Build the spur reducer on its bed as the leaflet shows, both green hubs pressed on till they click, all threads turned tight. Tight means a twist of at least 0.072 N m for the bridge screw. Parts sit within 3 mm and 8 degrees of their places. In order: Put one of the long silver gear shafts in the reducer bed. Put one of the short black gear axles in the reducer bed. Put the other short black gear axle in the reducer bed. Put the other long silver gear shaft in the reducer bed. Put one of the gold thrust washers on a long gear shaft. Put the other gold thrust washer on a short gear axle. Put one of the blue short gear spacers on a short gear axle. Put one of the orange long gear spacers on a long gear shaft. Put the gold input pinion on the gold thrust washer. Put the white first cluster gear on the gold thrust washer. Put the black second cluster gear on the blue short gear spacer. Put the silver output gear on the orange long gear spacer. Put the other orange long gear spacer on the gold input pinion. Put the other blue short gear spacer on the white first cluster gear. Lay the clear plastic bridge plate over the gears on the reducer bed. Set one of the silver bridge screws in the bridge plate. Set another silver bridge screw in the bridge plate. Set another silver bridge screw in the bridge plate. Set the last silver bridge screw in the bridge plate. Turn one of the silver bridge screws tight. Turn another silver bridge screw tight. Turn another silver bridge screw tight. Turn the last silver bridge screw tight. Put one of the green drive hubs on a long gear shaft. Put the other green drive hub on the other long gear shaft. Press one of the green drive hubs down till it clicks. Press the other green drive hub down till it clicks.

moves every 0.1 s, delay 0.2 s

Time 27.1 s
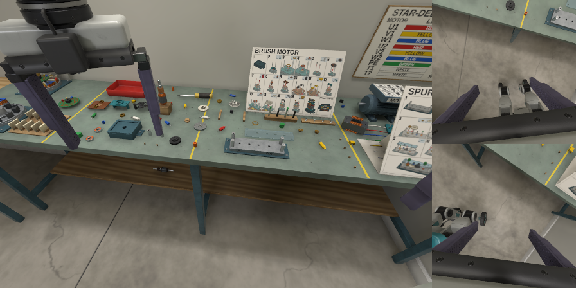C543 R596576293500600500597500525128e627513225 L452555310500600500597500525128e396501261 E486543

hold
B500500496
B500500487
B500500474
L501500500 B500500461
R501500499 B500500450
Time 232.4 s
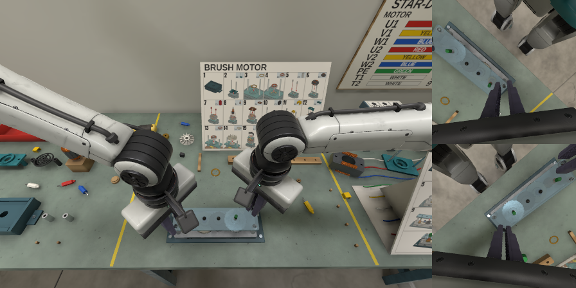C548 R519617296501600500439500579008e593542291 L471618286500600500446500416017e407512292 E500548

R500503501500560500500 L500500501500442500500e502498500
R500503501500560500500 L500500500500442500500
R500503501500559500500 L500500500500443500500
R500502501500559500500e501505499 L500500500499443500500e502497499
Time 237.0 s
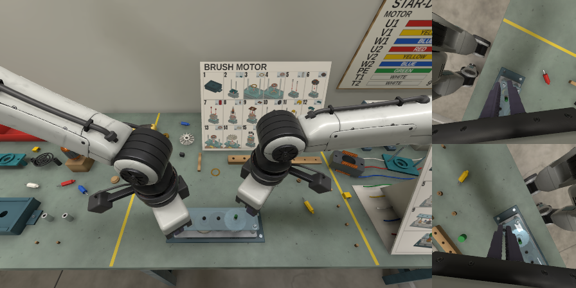C548 R519617296500600500439500421008e593538291 L471617286500600500445500584018e406513291 E500548

R500500501501547500500 L500500499500454500500
R500500501501557500500 L500500500500444500500
R500500501500558500500e501503499 L500500500500442500500e502498500
R500500501500558500500 L500500500500442501500
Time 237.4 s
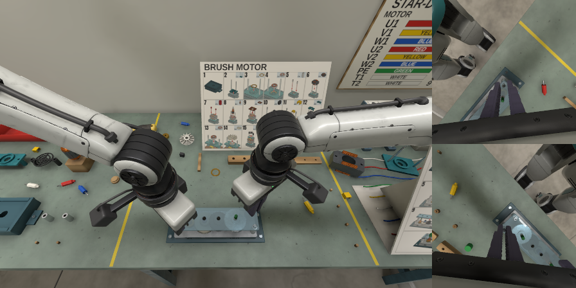C548 R519617296500600500414500449008e593539291 L471617286500600500419500558018e406512291 E500548

R500500501501559500500 L500500500500442501500
R500500501501559500500 L500500500500442500500e501498499
R500500501500558500500e502504499 L500500500500442500500
R500500501500558501500 L500500500500442500500
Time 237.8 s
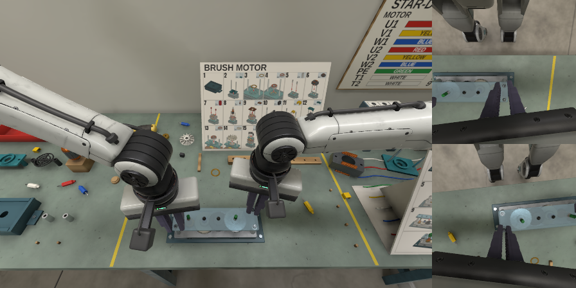C548 R519618296500600500406500535008e593541291 L471618286500600500403500474018e406512292 E500548

R500500501501559500500 L500500500500441501500
R500500501500559500500e499503500 L500500500500441501500
R500500501500559500500 L500500500500442500500e502498499
R500500501500559500500 L500500500500442500500
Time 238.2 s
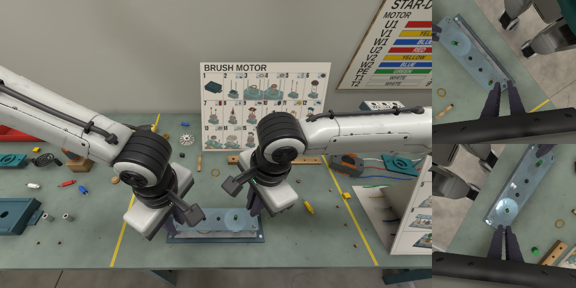C548 R519618296500600500468500595008e593544291 L471618286500600500459500409018e407512292 E500548

R500500501500558500500 L500500500500442500500
R500500501501558500500 L500500500500442500500e502497499
R500500501501559500500 L500500500500442500500
R500500501500559501500e502504498 L500500500500442500500
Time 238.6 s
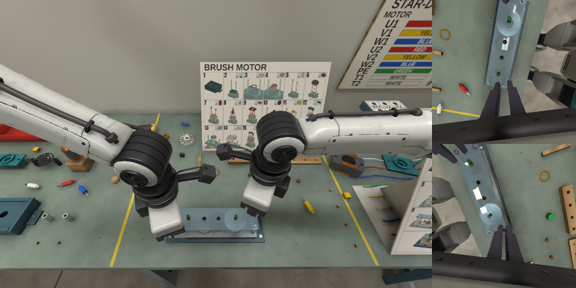C548 R519618296500600500544500590008e593546290 L471617286500600500535500406018e407511291 E500548

R500500501500558501500 L500500500500442500500
R500500501500558500500 L500501500500442500500e502498500
R500500501500559500500 L500501500500442500500
R500500501501559500500 L500500500500442500500e501497499
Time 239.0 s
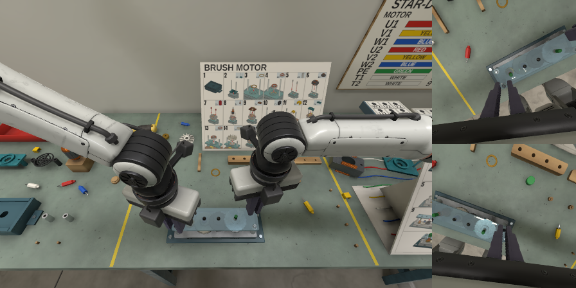C548 R519618296500600500599500511008e593548290 L471618286500600500598500478018e408510291 E500548

R500500501501554500510 L500500500500446500482
R500500501500534500500 L500500500500466500500
hold
hold
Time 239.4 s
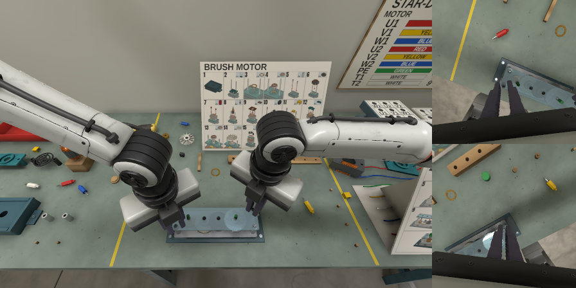C548 R519617296501600500573500432008e593551289 L471617286500600500580500560018e408509291 E500548

hold
L500500501500500500500
hold
hold
R500500500500476500500e501493501 L500500501500525500500e500499500
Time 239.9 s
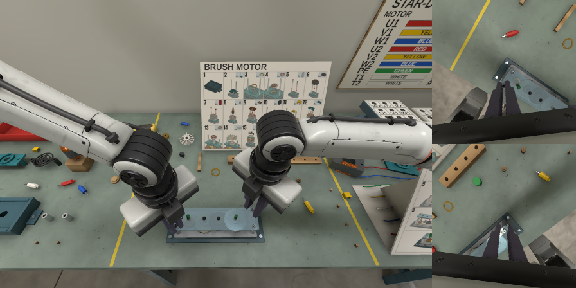C548 R519617296501600500565500424018e593552289 L471617286500600500574500568008e408509291 E500548

R500500500500451500500 L500500501500550500500
R500499500500443500500 L501500501500558500500e499501501
R501500500500442500500 L501500501500559500500
R500500501500442500500 L501500501500559499500e499501500
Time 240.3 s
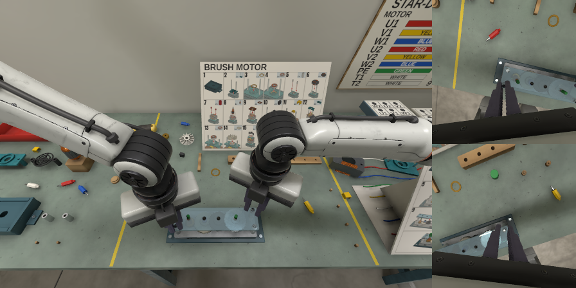C548 R519618296500600500593500463018e593550290 L471617286500600500596500527008e408509291 E500548

R500500500500442500500 L501500501500559499500
R500500500500442500500 L501500501500559500500
R500500500500442500500e499492502 L501500501500559500500e500500500
R500500500500442499500 L501500501500559499500
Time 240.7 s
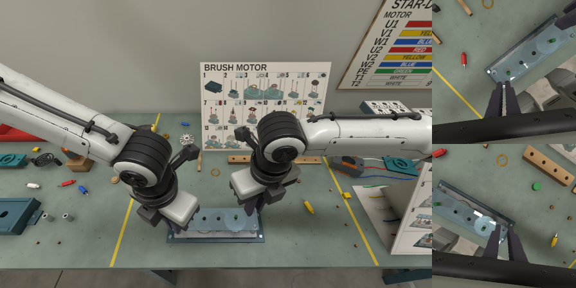C548 R519618296500600500593500538018e594548290 L471618286500600500587500451008e407510291 E500548

R500500500500442499500 L501500501500559499500
R500500500500442500500 L501500501500559499500e499501500
R500500500500442500500 L501499501500559499500
R501500500500442500500e500492501 L501499501501559499500e500500500
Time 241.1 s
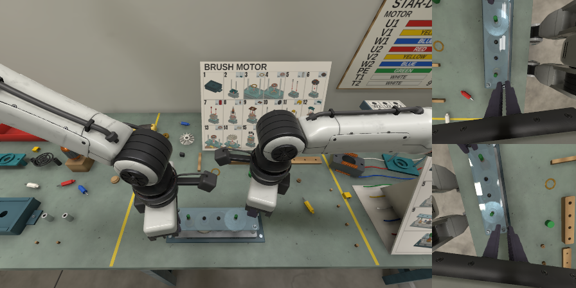C548 R519617296501600500519500598018e593544291 L471617286500600499506499400008e407511291 E500548

R500500500500442500500 L501499501500559499500
R500500500500442500500 L501499501500559500500
R500500500500442500500 L501499501500559499500e500499499
R500500501500442500500 L501499501500559499500
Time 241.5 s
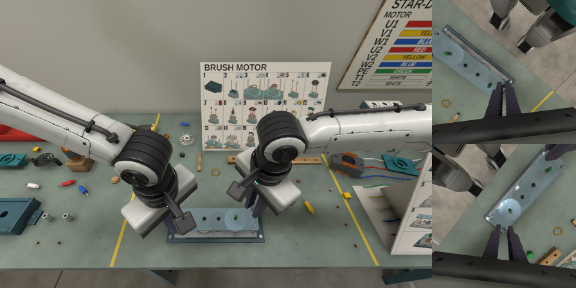C548 R519618296500600500436500577018e593542291 L471618286500600499426499433008e407512291 E500548

R500500500500442500500e499493501 L501499501501558499500
R500500500500442500500 L501499501500558499500
R500500500500442500500 L501499501500559499500
R500500500500442500500 L501499501500559499500e499500499
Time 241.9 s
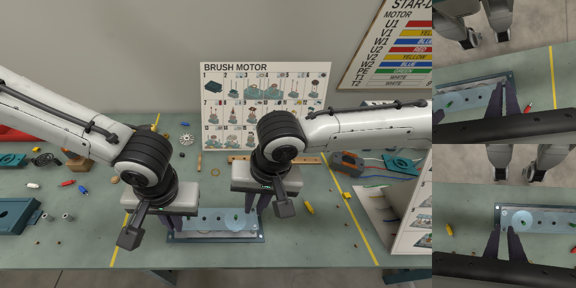C548 R519618296500600500401500510018e593540291 L471618286500600500400500505008e407512291 E500548

R500500500500446500482 L501499501500554499510
R500500500500466500500 L501499501500534499500
R500500500500488500500
hold
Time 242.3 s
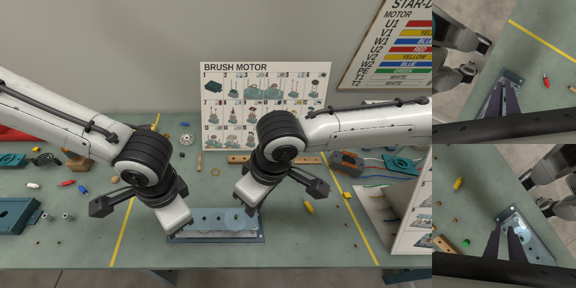C548 R519617296500600500432500427018e593538291 L471618286500600499444500583008e406513292 E500548

L500499501500500500500
hold
hold
hold
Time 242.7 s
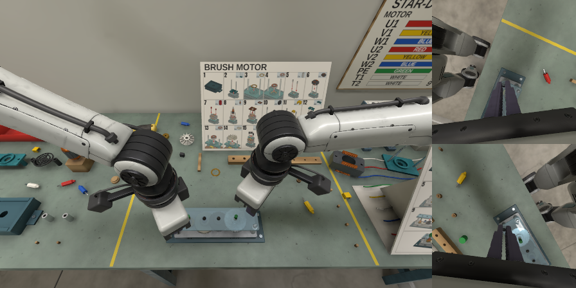C548 R519617296500600500435500424008e593538291 L471618286500600499448501586008e406513292 E500548

L500500500
hold
R501500501500504500500 L500500499500495500500
R501500501500525500500e500499501 L500500499500475500500e502498500
R501500501500547500500 L500500500500454500500
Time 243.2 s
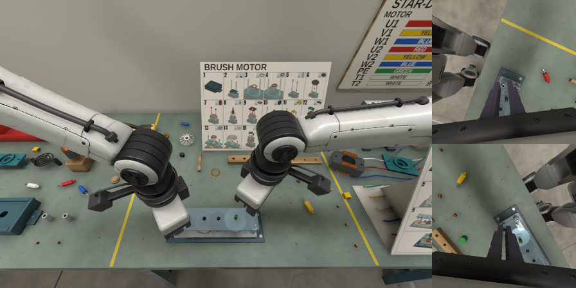C548 R519617296500600500435500424008e593538291 L471617286500600500448500585018e406513291 E500548

R501500500500557500500 L500500500500444500500e502497499
R501500500500559500500 L500500500500441501500
R500500500500558500500 L500500500500441501500
R500500500500558500500e500501500 L500500500500442500500
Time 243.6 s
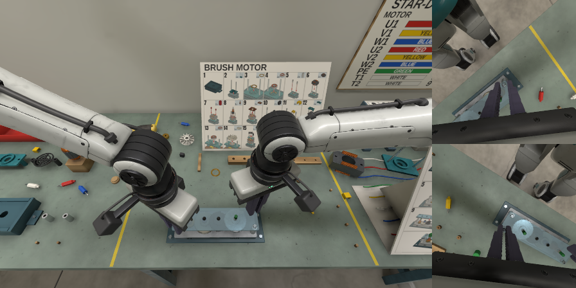C548 R519618296500600500404500473008e593539291 L471618286500600500409501542018e406512291 E500548

R500500500500559500500 L500500500500442500500
R500500500500559500500 L500500500500442500500e503498500
R500500500500558500500 L501500500500441501500
R500500501500558500500 L500500500500441501500e503497500
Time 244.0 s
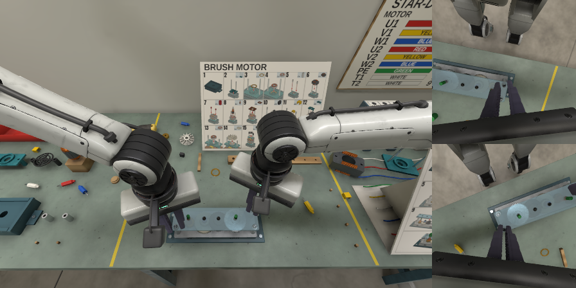C548 R519617296500600500418500558008e593541291 L471617286500600499410500456018e406512291 E500548

R500500501500559500500 L500500500500442500500
R500500501500559500500 L500500500500442500500
R500500501500559500500 L500500500500442501500e502496500
R500500501500559500500e501504499 L500500500500441501500
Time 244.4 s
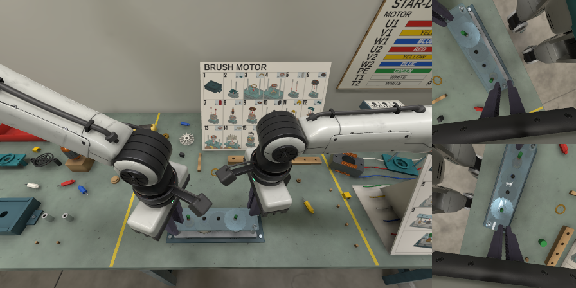C548 R519617296500600500494500600008e593544291 L471617286500600500478500402018e407511291 E500548

R500500501501558500500 L500500500500441500500
R500500501501558500500 L500500500500442500500
R500500502500559501500e501505499 L500500500500442500500e501499499
R500500502500559501500 L500500500500442500500
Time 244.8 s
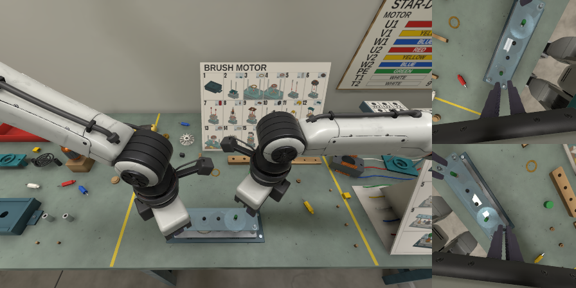C548 R519618296501600500574500568008e593547290 L471618286500600500562500422018e407510291 E500548

R500500502501559500500 L500500500500442500500
R500500502501559500500 L500500500500441500500e502497500
R500500502501558500500 L500501500500441500500
R501500502500554500510 L500500500500446500482
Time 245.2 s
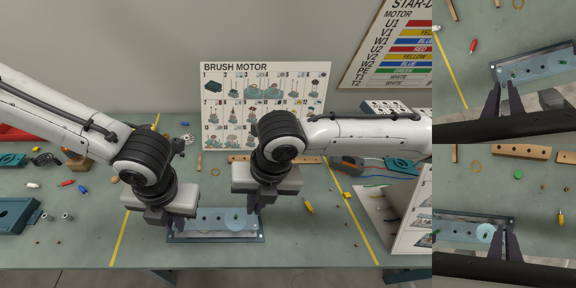C548 R519617296500600500599500485008e593549290 L471617286500600500600500498018e407510291 E500548

R501500502500534500500e501502499 L500500500500466500500e501499500
R501500502501512500500 L500500500
hold
hold
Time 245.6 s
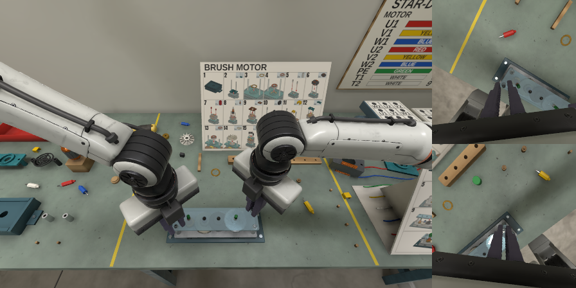C548 R519618296500600499564499423008e593552289 L471618286500600500575500566018e408509291 E500548

R500500500 L500500501500500500500
hold
hold
hold
